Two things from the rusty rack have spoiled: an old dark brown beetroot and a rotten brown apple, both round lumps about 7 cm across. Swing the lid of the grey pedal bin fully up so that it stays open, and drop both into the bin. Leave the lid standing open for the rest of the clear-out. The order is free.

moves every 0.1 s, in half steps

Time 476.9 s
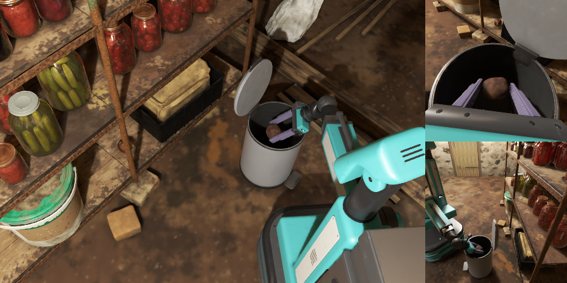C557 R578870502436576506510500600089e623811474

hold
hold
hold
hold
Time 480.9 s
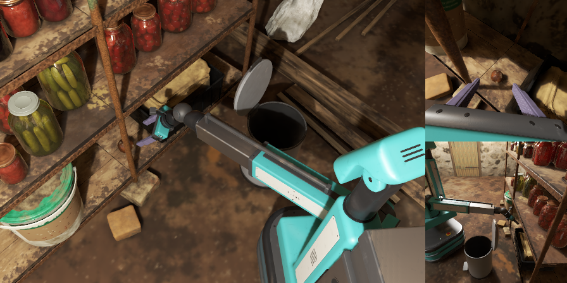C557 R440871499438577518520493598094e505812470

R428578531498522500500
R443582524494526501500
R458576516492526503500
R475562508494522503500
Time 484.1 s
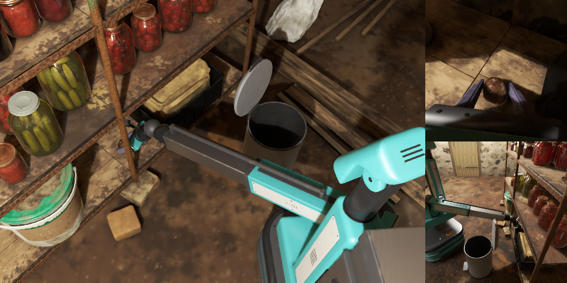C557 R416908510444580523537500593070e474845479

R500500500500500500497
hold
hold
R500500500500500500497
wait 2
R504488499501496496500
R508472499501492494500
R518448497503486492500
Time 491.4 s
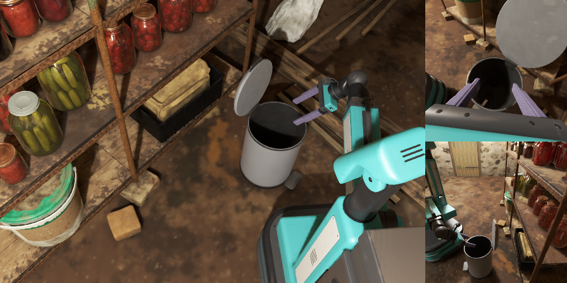C557 R596833501436577506510500600094e637781472

hold
R500500500
hold
hold
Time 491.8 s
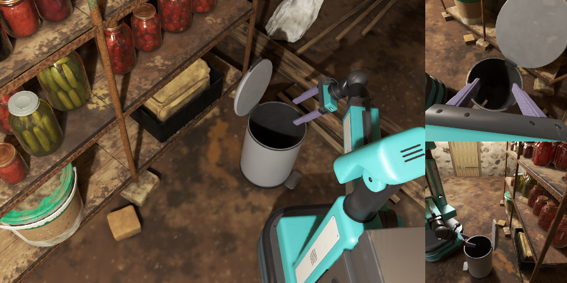C557 R596833501436577506510500599094e637781471

hold
hold
hold
hold
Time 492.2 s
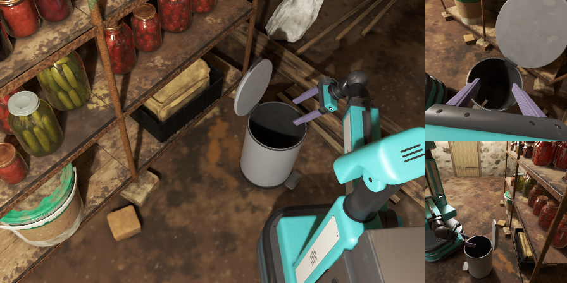C557 R596833501436577506510500599094e637781472

done
